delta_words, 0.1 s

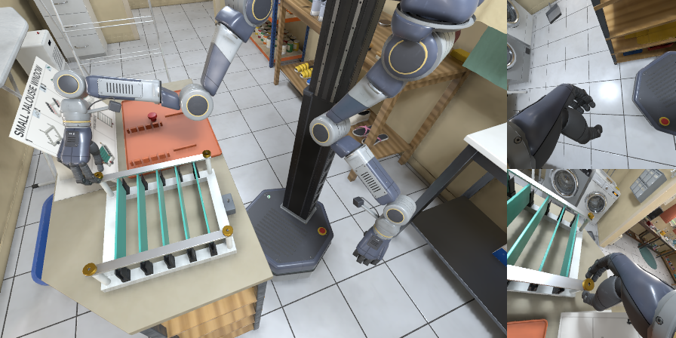R -432 562 450, -1 100 0, -3 0 -100, 25, tips 15 27 124, 24 66 125, 7 67 125, -10 43 56, -22 41 51. L 391 841 364, 26 91 33, 56 -42 71, 38, tips 15 -20 124, 21 -73 125, 4 -74 125, -12 -74 122, -28 -76 110. Base. Camera 1547, 1 77 64, 100 -1 0

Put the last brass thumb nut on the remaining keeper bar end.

R up 3 open 1t500500500i500500500m500499500r500500500l501499501 L right 0 open 1t500500500i500500501m500500500r500500500l500500500 B500500500
